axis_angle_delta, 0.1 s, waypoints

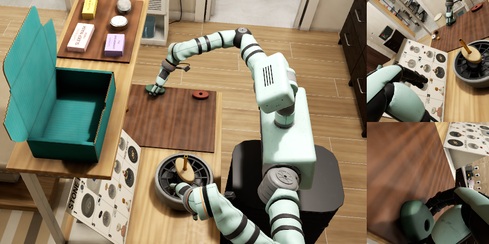R 548 -355 24, 41 -13 -90, 31 95 0, 56, tips 13 5 105, 20 73 106, 5 73 105. L 380 351 312, 0 0 -100, -65 76 0, 81, tips 13 10 103, 18 -89 104, 3 -90 105. Base. Camera 389 893 1345, 1 -63 -78, -100 -7 4

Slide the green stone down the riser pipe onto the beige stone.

right gripper: 4.6; thumb: 0.0 0.5 0.0; index: 0.0 -0.5 0.0; middle: 0.0 -0.6 0.0
left position: 0.0 0.1 0.0; rotation: 0.08 -0.90 0.44 0.4
base: 0.1 0.1 -0.1
